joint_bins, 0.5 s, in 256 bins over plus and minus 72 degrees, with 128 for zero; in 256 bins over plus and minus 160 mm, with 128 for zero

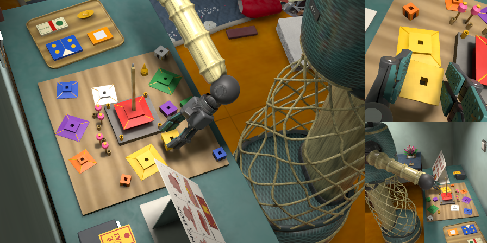R joints 74 21 56 120 12 80 116, 570 55 88, 67 11 -73, 16 -99 0, 52. Torso joints 823. Camera 821 884 1478, -18 -52 -83, -97 22 7

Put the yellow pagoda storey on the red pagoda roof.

144 137 135 142 143 129 121 110 128
